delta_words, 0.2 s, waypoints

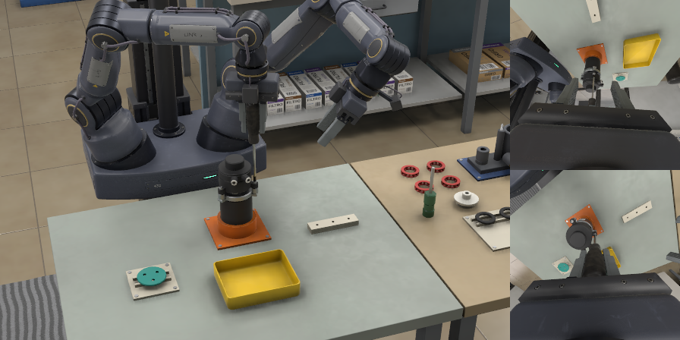R -20 863 1603, 0 100 -1, 99 0 -13, 29. L 134 877 1595, -57 82 3, -5 0 -100, 61. Base. Camera 1146, -1 52 85, 100 2 0

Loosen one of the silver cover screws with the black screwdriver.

R down 4 ccw 2 close 10 L right 0 B500500500
